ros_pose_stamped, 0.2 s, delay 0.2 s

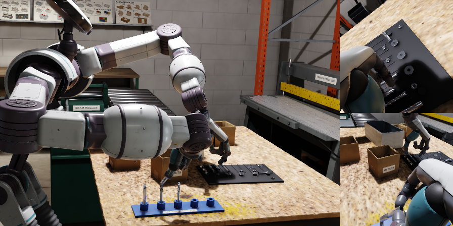R 509 -399 127, -39 23 -89, 42 91 6, 0, tips 24 45 132, 27 71 135, 8 56 78. L 668 -34 60, -18 -3 -98, -97 -17 19, 41, tips 21 -16 147, 22 -100 148, 8 -54 93. Base. Camera 482 -1726 615, 1 98 -21, 100 0 4
right_pose: {position: {x: 0.5089, y: -0.3986, z: 0.1269}, orientation: {x: -0.202, y: -0.951, z: -0.077, w: 0.219}}
right_gripper: {position: 0.0000}
right_thumb: {thumb_x: 0.0242, thumb_y: 0.0449, thumb_z: 0.1323}
right_index: {index_x: 0.0272, index_y: 0.0706, index_z: 0.1345}
right_middle: {middle_x: 0.0085, middle_y: 0.0556, middle_z: 0.0782}
left_pose: {position: {x: 0.6678, y: -0.0336, z: 0.0595}, orientation: {x: 0.764, y: -0.638, z: -0.060, w: 0.072}}
left_gripper: {position: 0.0409}
left_thumb: {thumb_x: 0.0214, thumb_y: -0.0158, thumb_z: 0.1468}
left_index: {index_x: 0.0217, index_y: -0.1000, index_z: 0.1484}
left_middle: {middle_x: 0.0084, middle_y: -0.0541, middle_z: 0.0925}
base: {forward: 0.0000, left: 0.0000, turn_left: 0.000}

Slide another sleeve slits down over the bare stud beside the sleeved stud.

right_pose: {position: {x: 0.4985, y: -0.3945, z: 0.1330}, orientation: {x: -0.196, y: -0.975, z: -0.057, w: 0.090}}
right_thumb: {thumb_x: 0.0253, thumb_y: 0.0514, thumb_z: 0.1295}
right_index: {index_x: 0.0282, index_y: 0.0641, index_z: 0.1315}
left_pose: {position: {x: 0.6670, y: -0.0335, z: 0.0602}, orientation: {x: 0.764, y: -0.638, z: -0.059, w: 0.071}}
left_thumb: {thumb_x: 0.0222, thumb_y: -0.0157, thumb_z: 0.1465}
left_middle: {middle_x: 0.0084, middle_y: -0.0542, middle_z: 0.0921}
